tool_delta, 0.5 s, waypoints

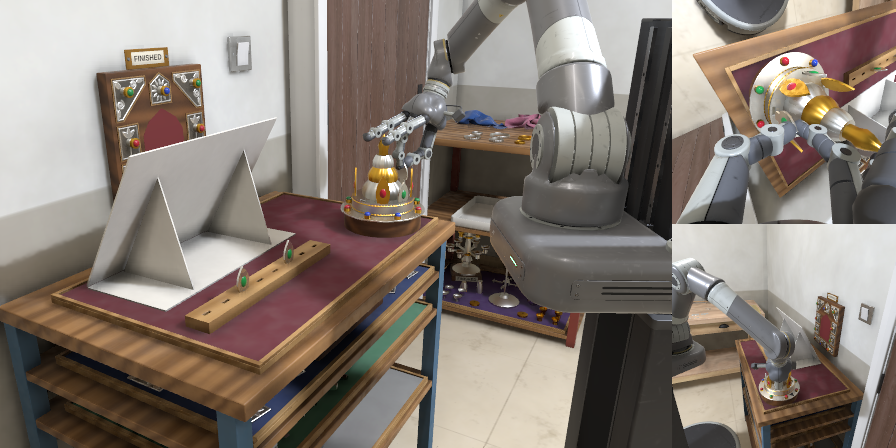R 172 336 1380, -37 87 -32, -66 -49 -57, 0, tips 0 3 168, 30 126 155, 0 22 180, -30 127 155. Base. Camera 486, 0 34 94, 100 0 0

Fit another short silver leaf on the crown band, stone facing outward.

R501496507498500500500t500506497i500499500m500484494r500500500 B500500500
